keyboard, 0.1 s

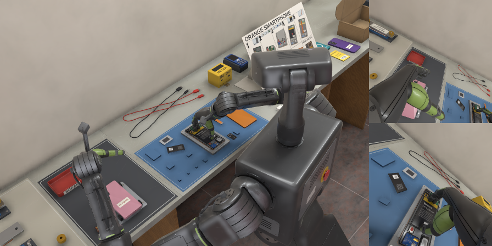R -12 1118 1209, -2 100 1, -69 -2 72, 65, tips 15 8 125, 23 86 126, 6 89 125, -10 42 56, -22 42 51. L -323 920 918, 47 56 68, 88 -38 -29, 96, tips 15 12 123, 21 -106 124, 4 -106 125, -13 -107 122, -28 -104 102. Base. Camera 1148, -5 66 75, 100 8 0

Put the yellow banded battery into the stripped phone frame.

R> f2 s1 x15
